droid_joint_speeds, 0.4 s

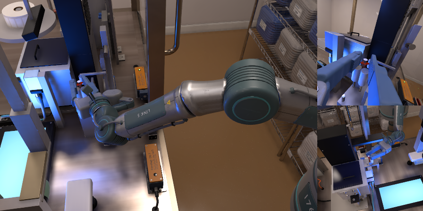R joints 18 71 58 -116 58 -43, 807 -453 226, 38 -93 -4, -93 -38 -3, 22. Torso joints 319. Camera 660 264 848, -10 -67 -73, -99 14 0

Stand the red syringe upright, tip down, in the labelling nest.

[0.00, 0.01, -0.01, 0.00, 0.00, 0.00, 0.86, 0.000]
